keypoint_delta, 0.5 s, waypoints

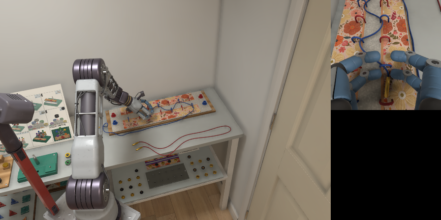R -136 1039 1156, 69 71 17, 25 -2 -97, 15, tips 18 -16 131, 18 16 131, -18 15 130, -18 -16 131. Camera 1082, -3 66 75, 100 5 0

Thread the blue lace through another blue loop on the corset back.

R502506495502501491496502512t500506500i500495500m500495500r500505500
